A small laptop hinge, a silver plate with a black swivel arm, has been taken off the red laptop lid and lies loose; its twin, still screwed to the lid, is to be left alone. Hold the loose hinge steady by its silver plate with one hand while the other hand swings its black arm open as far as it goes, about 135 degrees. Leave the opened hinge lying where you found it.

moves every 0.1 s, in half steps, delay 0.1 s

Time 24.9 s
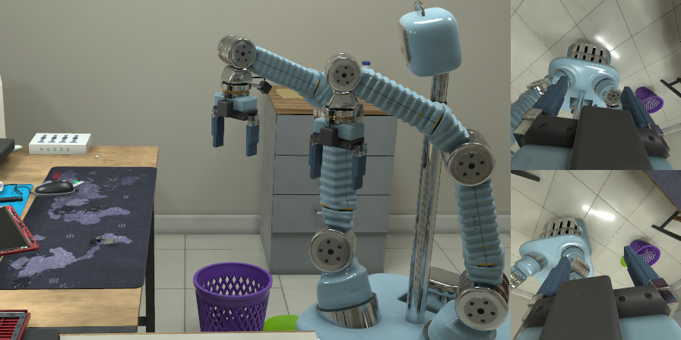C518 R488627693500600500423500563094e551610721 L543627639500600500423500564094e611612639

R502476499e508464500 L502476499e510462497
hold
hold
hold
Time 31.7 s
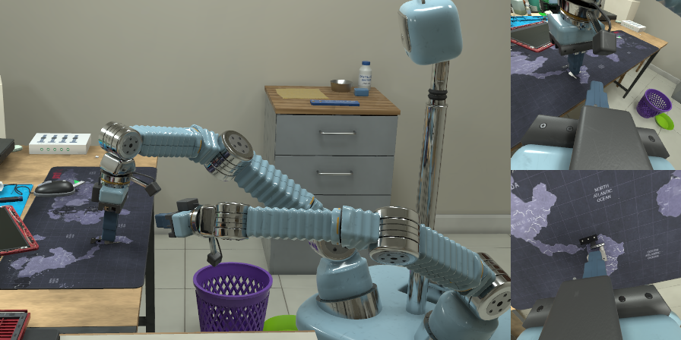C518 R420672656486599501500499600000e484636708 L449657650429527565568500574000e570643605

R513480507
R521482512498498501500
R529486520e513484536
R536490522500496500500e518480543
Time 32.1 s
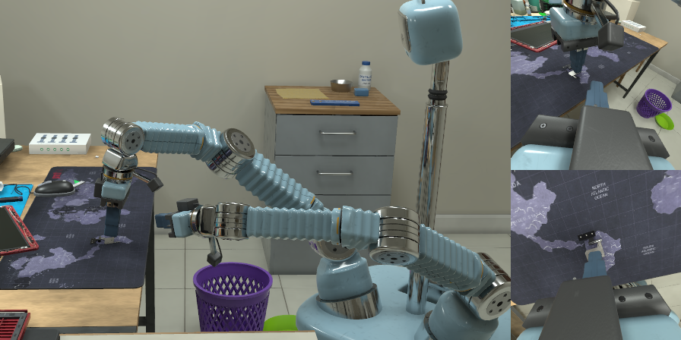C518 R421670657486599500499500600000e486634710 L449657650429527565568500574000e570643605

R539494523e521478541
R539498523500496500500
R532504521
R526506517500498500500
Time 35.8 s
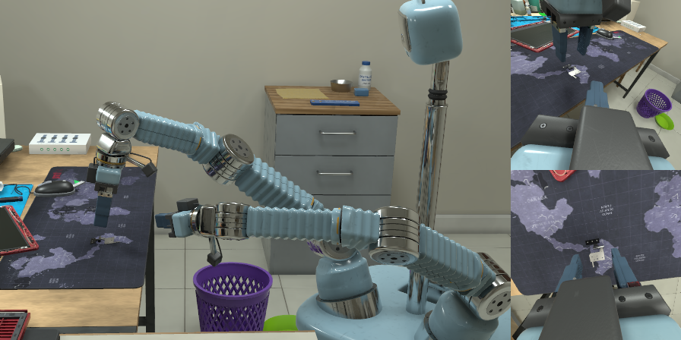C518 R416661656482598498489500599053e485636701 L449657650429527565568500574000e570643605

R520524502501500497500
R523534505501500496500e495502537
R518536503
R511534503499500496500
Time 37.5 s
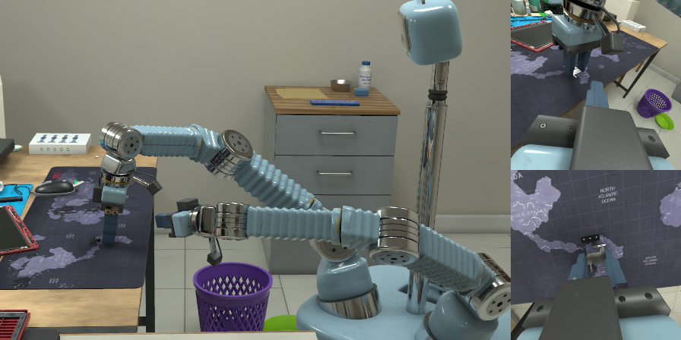C518 R419673657486599498489500599033e484636711 L449657650429527565568500574000e570643605

R513478507
R520480510500502500500
R528486516500506500500
R536490520500506500500
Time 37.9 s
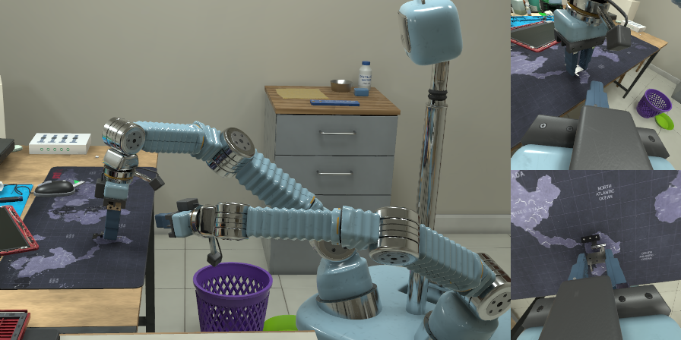C518 R421670658486599498489500599033e486634712 L449657650429527565568500574000e570643605

R539494523500506500500
R540496521500506500500
R535502518
R528506516500504500500
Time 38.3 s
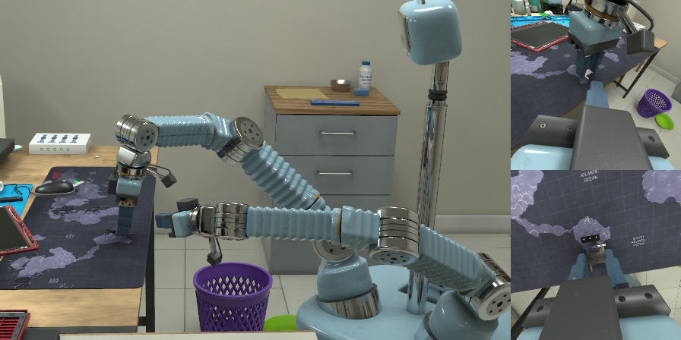C518 R428669662486599499494500600033e491628718 L449657650429527565568500574000e570643605

R518510511e505496517
R510508505
R503506501
R502502499
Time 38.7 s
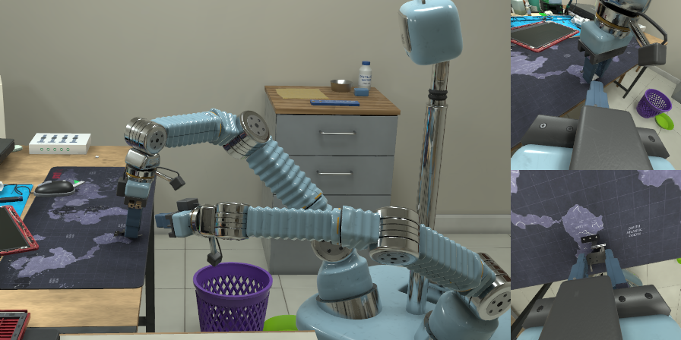C518 R432672664486599499495500600033e494626722 L449657650429527565568500574000e570643605

hold
R503498501500500500520
R503496501
hold
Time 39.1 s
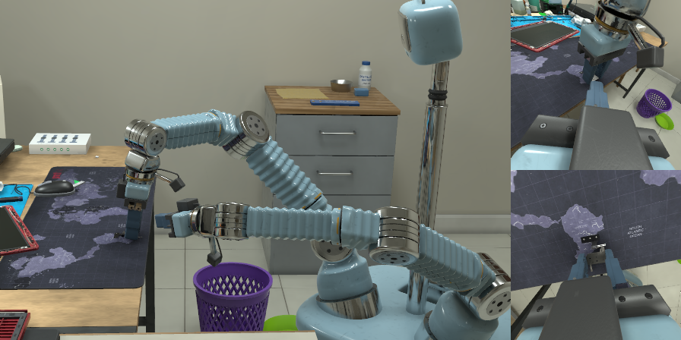C518 R432672664486599499495500600033e494626723 L449657650429527565568500574000e570643605

hold
R502494499
R500478500501500496500
R497460499501500491491
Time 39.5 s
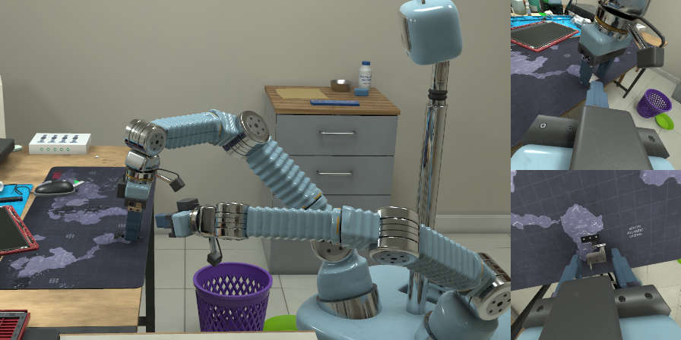C518 R432672664486599499495500600053e494626722 L449657650429527565568500574000e570643605

R487448498500500487500
R476446497502500485500
R467456496502500485500
R469470495502500487500
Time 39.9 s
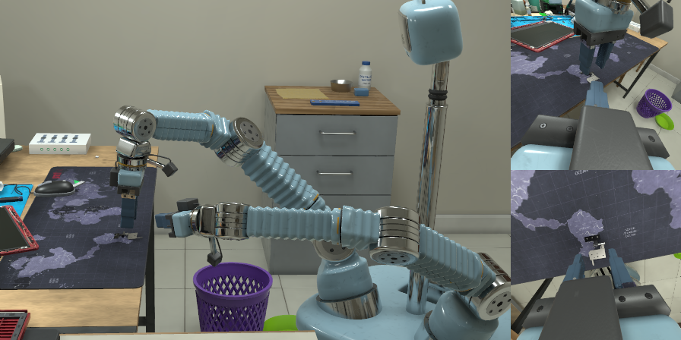C518 R429664664494600500495500600044e489630715 L449657650429527565567500574000e570643605

R482484497
hold
hold
R502496499500502500500
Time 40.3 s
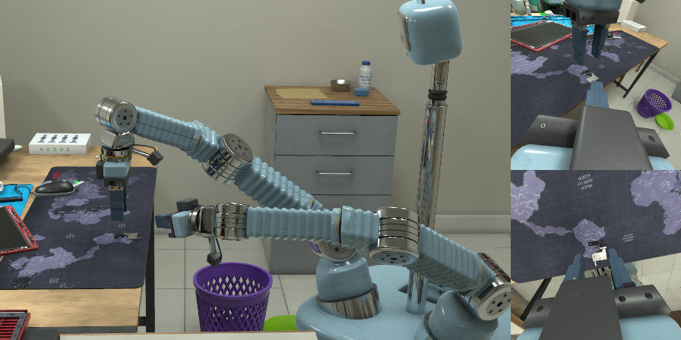C518 R424660663500600500495500600044e484636703 L449657650429527565568500574000e570643605

hold
hold
hold
R499500503 L485500517
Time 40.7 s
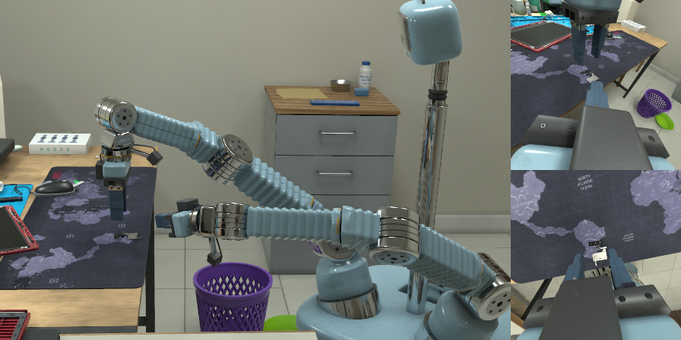C518 R424660663500600500496500600044e484636702 L449657650429527565568500574000e571643605

R496504501 L467506534
R492512502 L452514549
R492514500499500498500 L448516548498500501500
R492516500 L449524550
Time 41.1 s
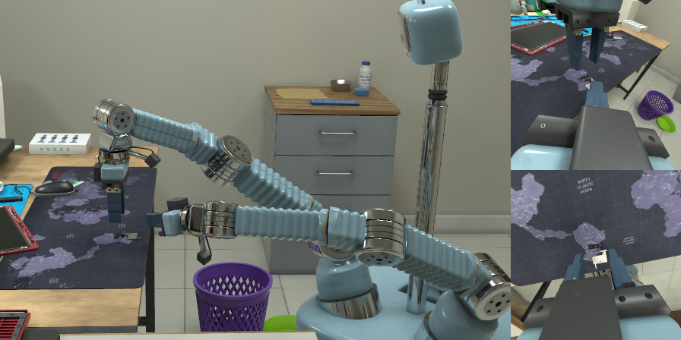C518 R423662663500600500496500600044e484637702 L442659656429527565568499574000e565646611

R494518500499500498500 L453534544
R498520501 L466538532
R499520503501500497500 L481536519
R501518502 L494526506
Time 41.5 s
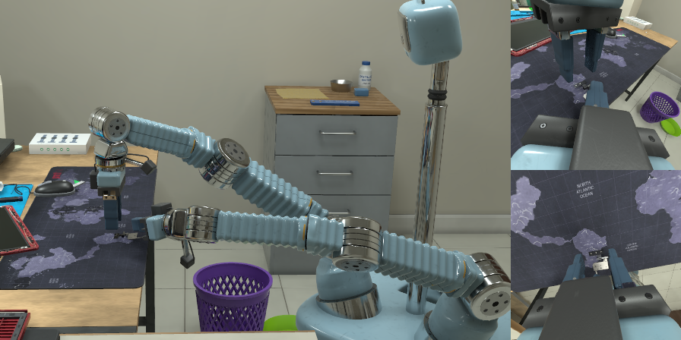C518 R421666663502600500496500600044e482639702 L433666664429528565568500573000e555655622

R502516499 L501520502
R503512501 L504522501
R503508501499500498500 L504526501
L503536501
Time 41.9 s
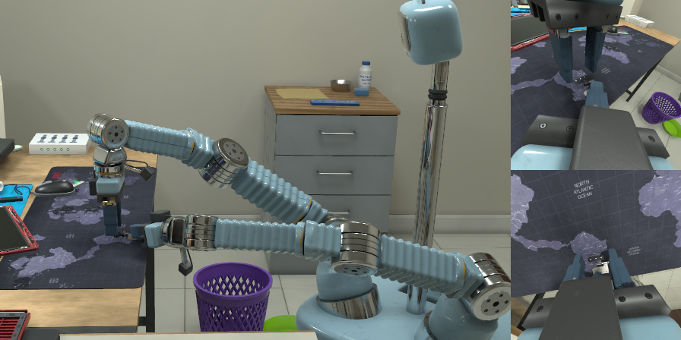C518 R421670663503600501496499600044e482640704 L433670664429527565568501574000e554658621

L501546502
L503548501496502495500
hold
hold
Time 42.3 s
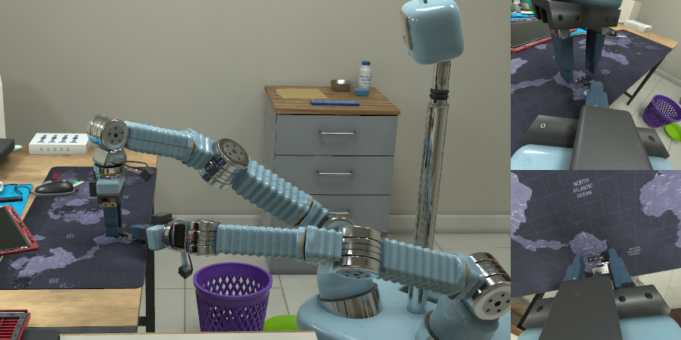C518 R421670663504600500496500600044e481640704 L433670664428523565567501574000e554659619

hold
hold
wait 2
R498498501
hold
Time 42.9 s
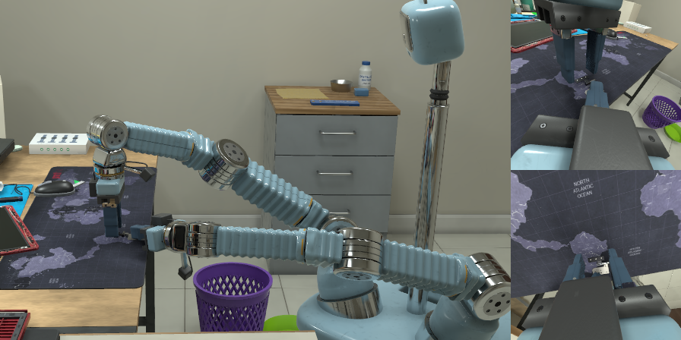C518 R421670663504600500496500600044e481641704 L433670664428522565567501574000e555659618

R498498501
hold
hold
R501504502
R501510502
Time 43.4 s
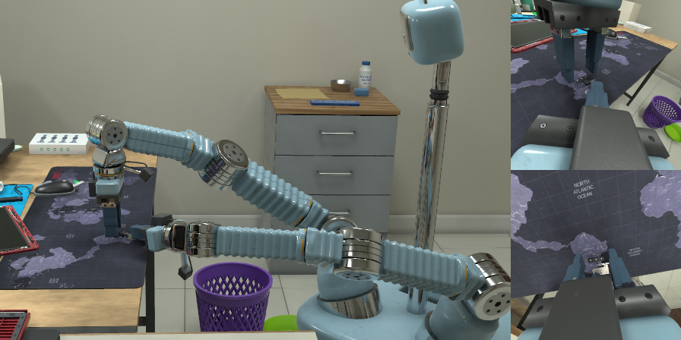C518 R421670663504600500496500600044e481641703 L433670664428522565567501574000e555659618

R499510503
R498506501
R500504500
hold
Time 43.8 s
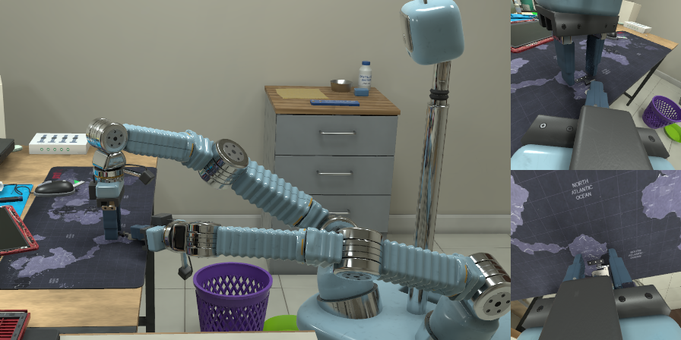C518 R421672663503600500496500600044e481641705 L433670664428522565567501574000e555659618

hold
R500496500500500500460
R500496500500500500460
R500498500500500500460
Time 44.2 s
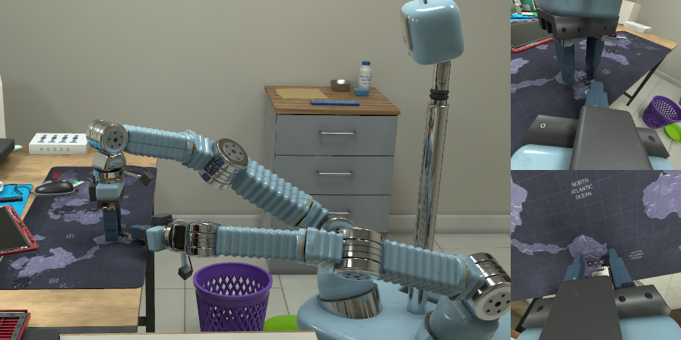C518 R421673663504600500496500600042e481641705 L433670664428522565567501574000e555659618

R499498504500500500470
R499498504499500504500
R499494504499500517500
R499490504499500532500e529458564
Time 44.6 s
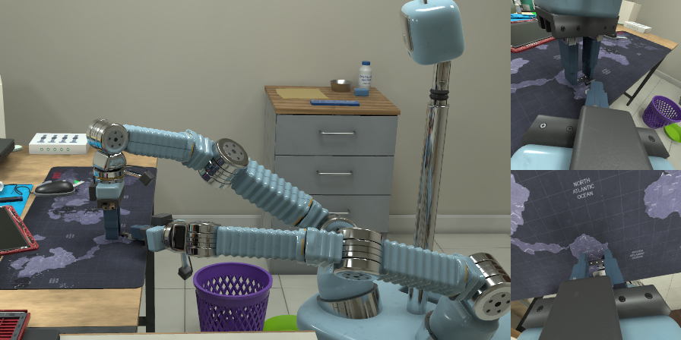C518 R421673663503600500496500600029e481640706 L433670664428522565567501574000e555659618

R499486504500500540500
R501484504501498542500
R503484503499498542500
R503484503499498542500
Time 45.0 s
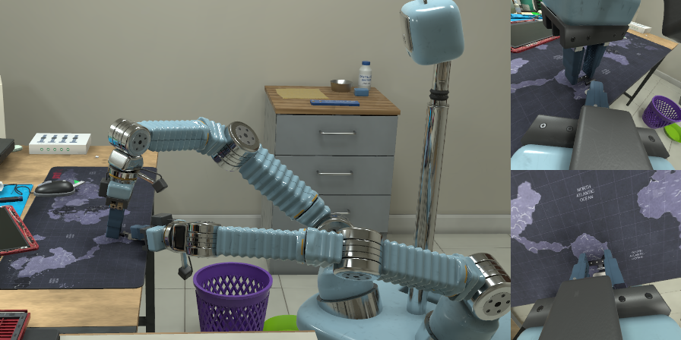C518 R421672663479598499496500600029e488631718 L433670664428522566567501574000e555660618

R506484505499500542500
R506484505500500540500
R503488503501500525500
R501492502503498510510
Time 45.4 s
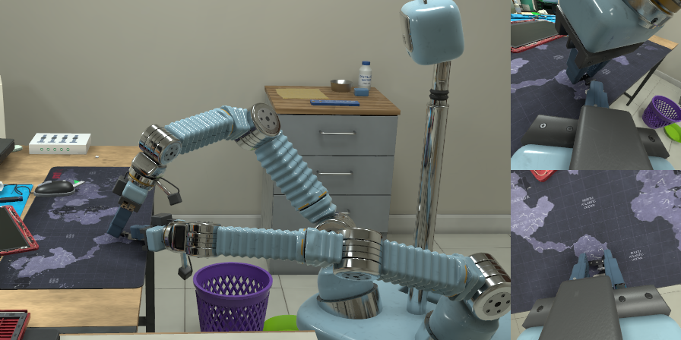C518 R421670663452588498496501600029e501620725 L433670664428522566567501574000e554660618

R501494502
hold
R500500500500500500500
R498502501499500496500 L500548506
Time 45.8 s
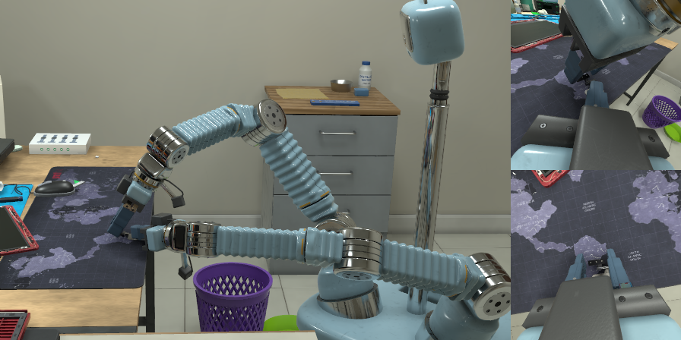C518 R422669663448585498496499600039e503619725 L433670664428522565567501574000e554659618

R487502500501500483500
R479504498502500468500
R476508497502500460500
R481508500501500458500
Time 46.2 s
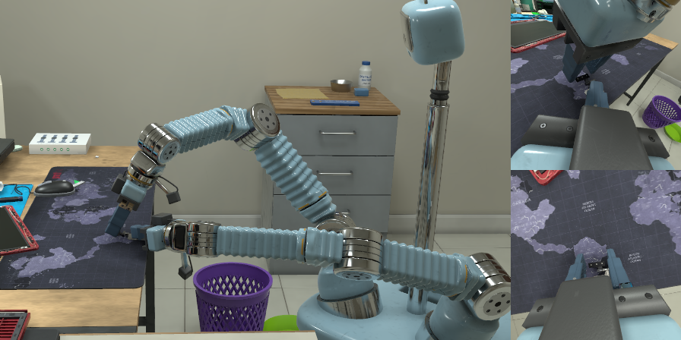C518 R420670663457590498496500600039e497623724 L433670664428522565567501574000e554660619

R488506502501500458500
R494506500503500455479
R498508501503500457500
R502508499503500461500
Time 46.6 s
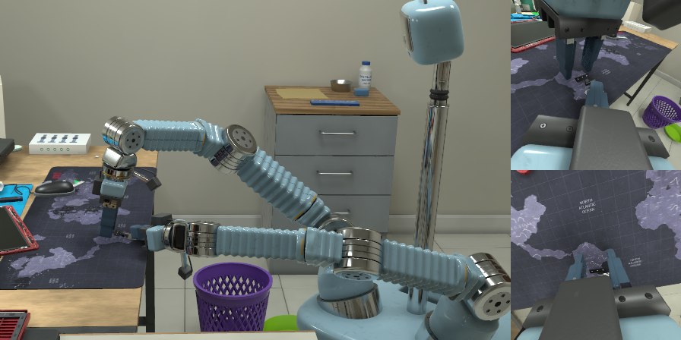C518 R417671663485599499495500600034e484636712 L433670664428522565567501574000e554660619

R502504499502502474500
R502502499
R500498500501500497500
hold
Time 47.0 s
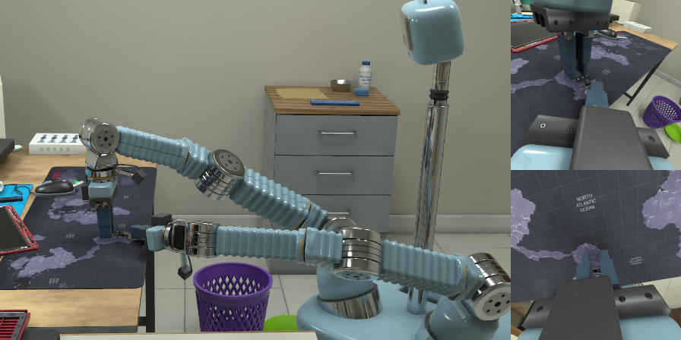C518 R417673663505600500496500600018e479645697 L432670664428522565567501574000e554660619

hold
hold
R505498503500502500500
R509498503
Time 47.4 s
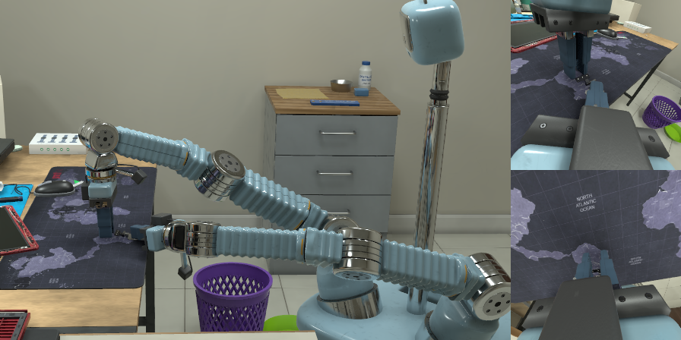C518 R417672663505600500495500600018e479645696 L433670664428522565567501574000e554660619

R512494505500502500500
R511492501
R513488500
R517484501
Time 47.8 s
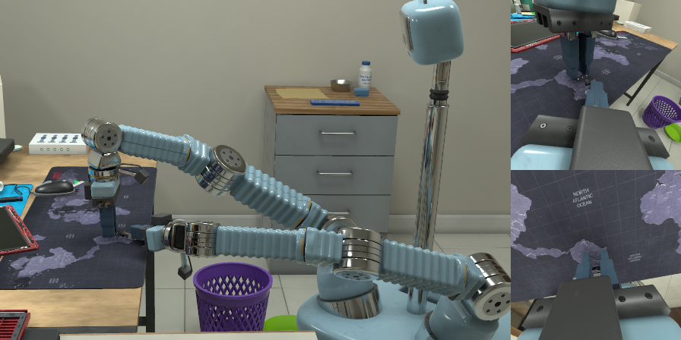C518 R419672663505600500497500600018e480643701 L432670664428522565567501574000e554660619

R519484500
R521488500
R521492500
R523494501
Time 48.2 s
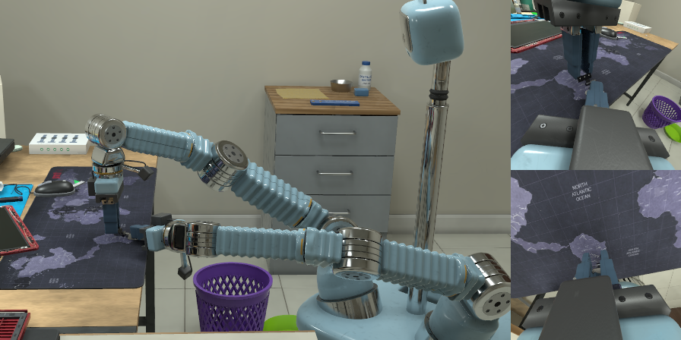C518 R421670663504600500497500600018e481641703 L432670664428522566567501574000e554659619

R523496501
R521500502
R519502500
R516506499
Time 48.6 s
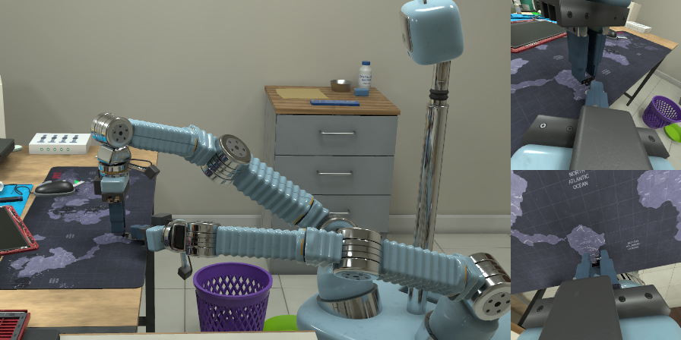C518 R424669664504600500497500600018e483638708 L432670664428522565567501574000e554659619

R514510498e497502516
R508512500
hold
hold
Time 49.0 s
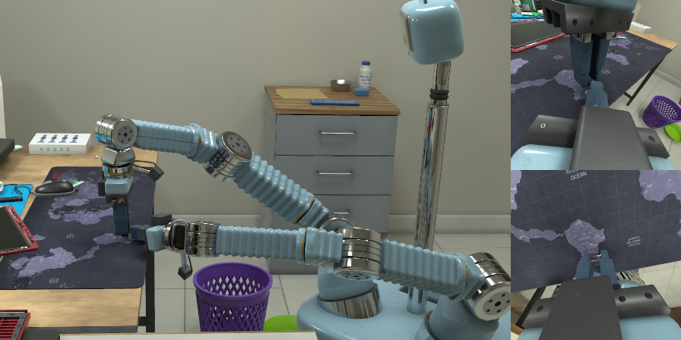C518 R426670664504600500497500600018e483637710 L433670664428522565567501574000e554659619

R494492500 L502538506
R485478498500500500526 L502528506
R489474499500500506500 L502508506
R503482501499500511500 L503486503
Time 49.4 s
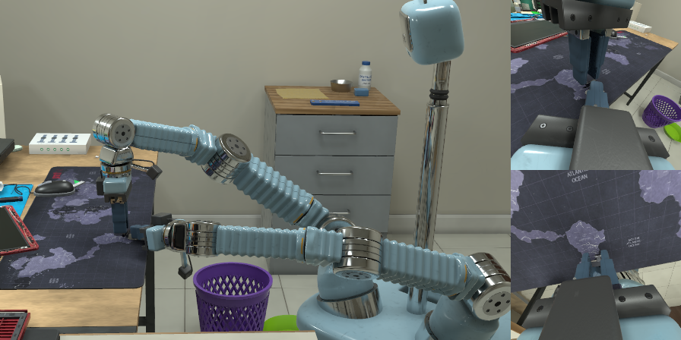C518 R425669663505600500497500600026e482638708 L433670664428523565567501574000e554659619

R513490502500500515500 L516472491
R517494501498500515500 L531458478497500497540
R518498498499500517500 L550456459497500499540
R515506502500500515500 L558458452500500500540
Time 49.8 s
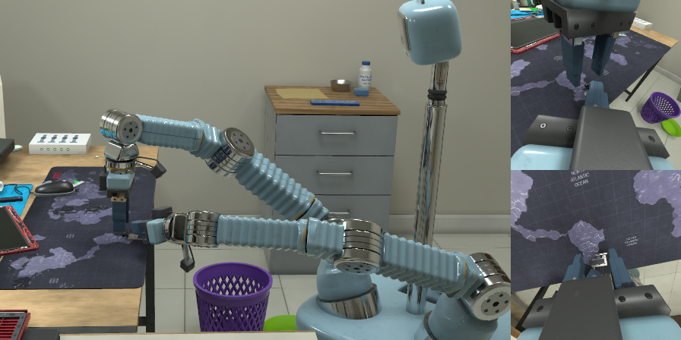C518 R426667663496600500497500600044e486634713 L435666662429527565568500574006e556655619

R511516501 L560460445500500500540
R506520500499500504500 L557466448500502500540
R503516501 L548474460499502498540
L537482470500500500531
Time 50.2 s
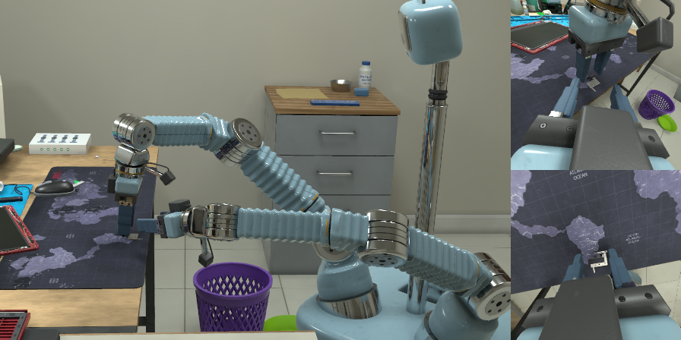C518 R428670663489599500497499600044e489630718 L445658652429527565568501574063e567645608

L520490485500500500500
L509496495
hold
R502498499500500500460
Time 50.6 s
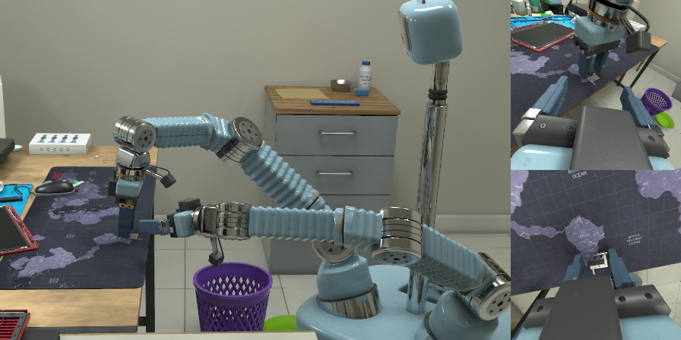C518 R428671664489599500497500600044e490630719 L450656648429528565568500574094e571643604

R502496499500500500460
R502496499500500500461
hold
hold
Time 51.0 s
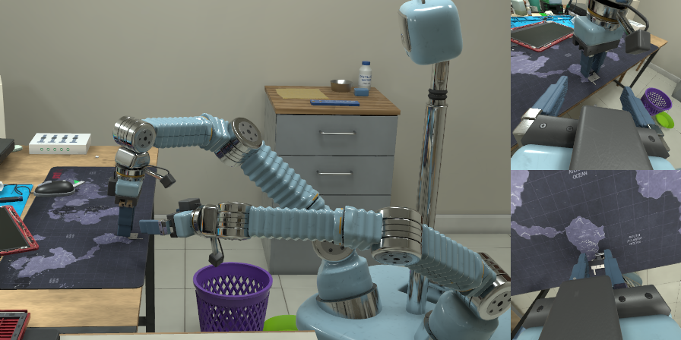C518 R428671663489599500497500600029e489630719 L450656648429528565568500573094e571643604

R503492501
R499484498
R492480494
R484484488
R475488481500502500500
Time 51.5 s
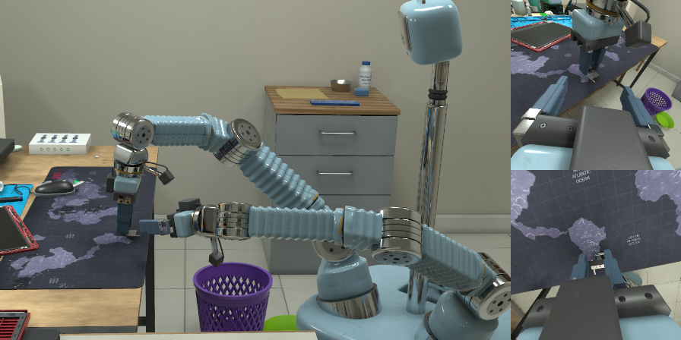C518 R426668663489599500497500600029e489630717 L450656648429528565568500573094e571643604

R469492476
R467496475500502500500
R467500477501502502500
R473504479
